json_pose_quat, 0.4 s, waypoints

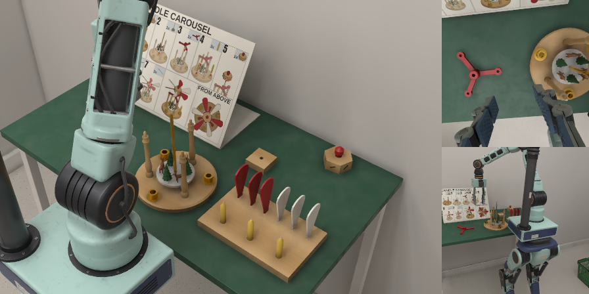R 360 305 233, 0 0 -100, 19 -98 0, 55. Base. Camera -363 -606 1061, 57 48 -67, 64 -77 0
{"arm": {"position": [0.360, 0.305, 0.233], "rotation": [0.001, -0.995, -0.097, -0.002], "gripper": 0.055}, "base": [0.000, 0.000, 0.000]}

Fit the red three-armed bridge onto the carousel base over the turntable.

{"arm": {"position": [0.353, 0.377, 0.163], "rotation": [0.006, -0.995, -0.099, -0.004]}}
